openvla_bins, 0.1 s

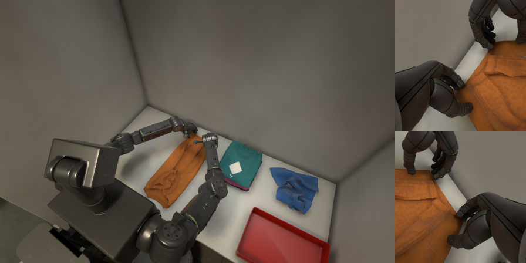R 69 73 1273, 1 61 80, 17 -79 60, 36, tips 13 15 104, 18 64 106, 4 63 105, -11 64 102, -23 67 92. L -33 22 1315, 3 61 79, -76 53 -38, 33, tips 13 -17 104, 17 -63 105, 3 -63 105, -11 -64 102, -23 -66 92. Base. Camera 1069, -1 -62 -78

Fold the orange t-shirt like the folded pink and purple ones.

128 129 130 128 128 128 113 128 128 128 128 128 128 128 128 128 128 128 128 128 128 128 128 130 130 128 128 128 114 128 128 128 128 128 128 128 128 128 128 128 128 128 128 128 128 128 128
